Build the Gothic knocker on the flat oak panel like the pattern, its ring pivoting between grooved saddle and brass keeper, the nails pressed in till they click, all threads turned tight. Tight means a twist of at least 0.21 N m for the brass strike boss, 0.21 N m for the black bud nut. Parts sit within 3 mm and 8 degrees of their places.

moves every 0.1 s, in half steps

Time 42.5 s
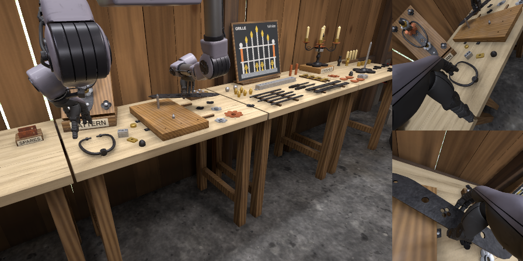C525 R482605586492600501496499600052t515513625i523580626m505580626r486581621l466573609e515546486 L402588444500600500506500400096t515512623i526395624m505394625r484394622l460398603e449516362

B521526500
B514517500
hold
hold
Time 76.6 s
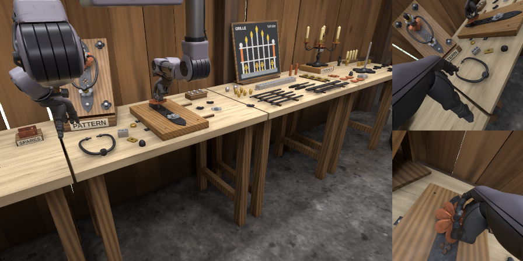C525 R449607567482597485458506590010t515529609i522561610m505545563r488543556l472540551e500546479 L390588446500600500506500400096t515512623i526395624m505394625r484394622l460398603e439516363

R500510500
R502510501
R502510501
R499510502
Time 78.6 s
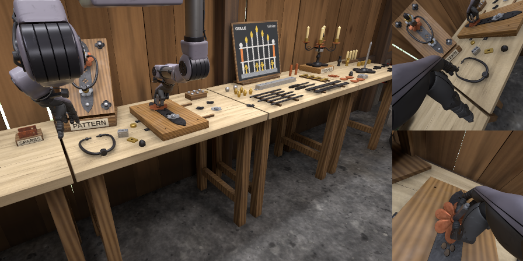C525 R449614568482597485458506590011t515528609i522561610m505545563r488543556l472540551e499546481 L390588446500600500506500400096t515512623i526395624m505394625r484394622l460398603e439516363

R501452498i500502500m500500501r500500501l500500501
R500438500t500497499i500505499m500499505r500499505l500499504
R500434500t500499499i500504499m500498507l501498505
R502438501m500498508r500499505l501498506
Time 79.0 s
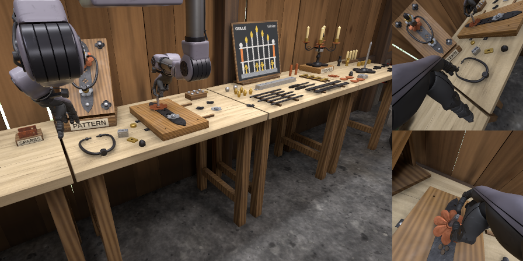C525 R449600568482597486458505591014t515526609i523565609m505544569r488542560l473539556e500546479 L390588446500600500506500400096t515512623i526395624m505394625r484394622l460398603e439516363

R508448502t500501500m500500505r500499505
R532468512500502500500m500500504l500499503
R561488521502506501500r500499504
R587506528501506503500r500499502
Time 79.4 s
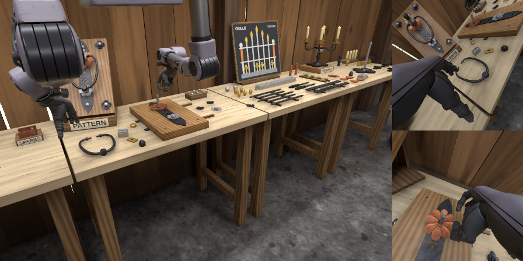C525 R458595571481597487460505592013t515527609i523566609m505543574r489541565l473537559e508546480 L390588446500600500506500400096t515512623i526395624m505394625r484394622l460398603e439516363

R598514531501508503500
R606520535501508503500
R604522534501508503500
R602526533502508501500
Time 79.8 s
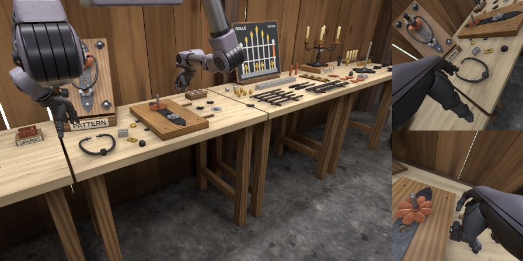C525 R480599578478597488465504594013t515527609i523566609m505543574r489540566l473537559e530541487 L390588446500600500506500400096t515512623i526395624m505394625r484394622l460398603e439516363

R600530532504508502500
R597534533504508502500
R594538531502508501500
R573538523502506501500
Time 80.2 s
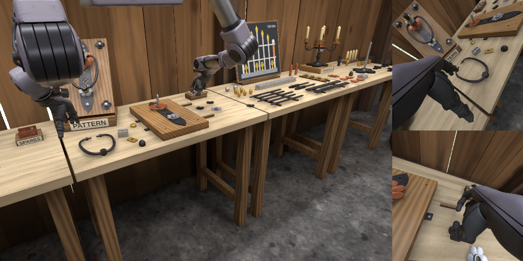C525 R500607585477597491470502596013t515527609i523566609m505543574r489540566l473537559e544533492 L390588446500600500506500400096t515512623i526395624m505394625r484394622l460398603e439516363

R547534514502504501500
R521522506
R505508503
hold
hold
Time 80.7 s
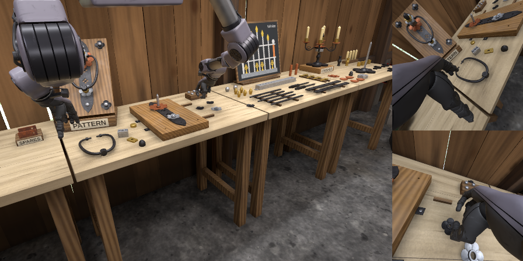C525 R504611586476597492472501596013t515527609i523566609m505543574r489540566l473537559e545532495 L390588446500600500506500400096t515512623i526395624m505394625r484394622l460398603e439516363

hold
hold
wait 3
R499514497500514500500
R502528496500528500500
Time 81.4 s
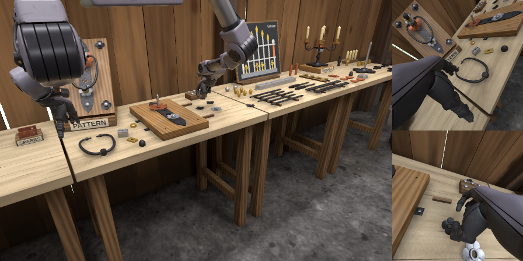C525 R504613586476597493478501598013t515527609i523566609m505543574r489540566l473537559e543533494 L390588446500600500506500400096t515512623i526395624m505394625r484394622l460398603e439516363

R500542496500534500500
R501548498500532500500
R498544499502520501500
R498538499
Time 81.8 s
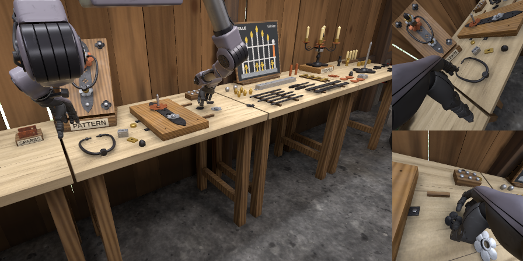C525 R504622585474597498496501600013t515527609i523566609m505543574r489540566l473537559e535538491 L390588446500600500506500400096t515512623i526395624m505394625r484394622l460398603e439516363

R501530498500502500500
R500522500t500502500i500499500
R500514500t500505500i499495500
hold
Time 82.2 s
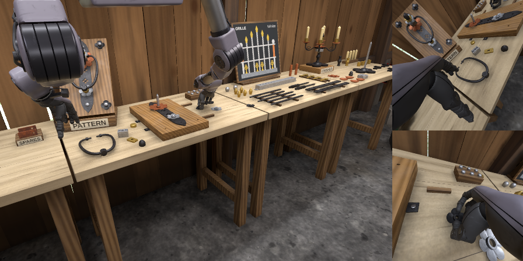C525 R504626585474597498497501600009t515530608i522563609m505543574r489540566l473537559e531540492 L390588446500600500506500400096t515512623i526395624m505394625r484394622l460398603e439516363

Ri499495500
Rt500502500i499495500
hold
Rt500502500i500501500
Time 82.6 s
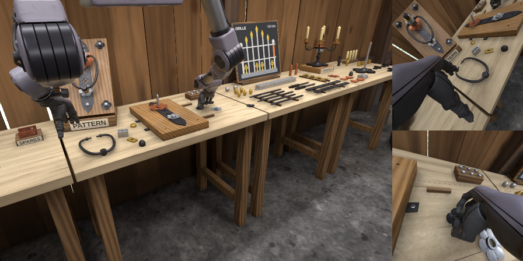C525 R504626585474597498497501600004t515532609i522559610m505543574r489540566l473537559e531540492 L390588446500600500506500400096t515512623i526395624m505394625r484394622l460398603e439516363

Rt500500499i500498499
R501500498t501502499i500496498m500500498r500500498l500500499
R500494500m500500497r500500497l500500498
R500486500t501503499i500495498m500500497
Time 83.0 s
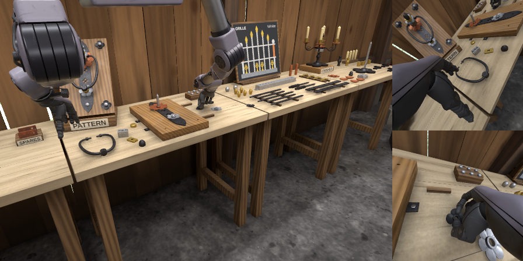C525 R504625585474597498497502600004t516532608i522558609m505543572r489540564l473537558e531539492 L390588446500600500506500400096t515512623i526395624m505394625r484394622l460398603e439516363

R500480500t501505498i500495498m500500497r500500497l500500497
R500474500t500505498m500500497r500500497
R500468500m500500497l500500498
R500464500t501506497i500494497m500500497r500500497l500500498
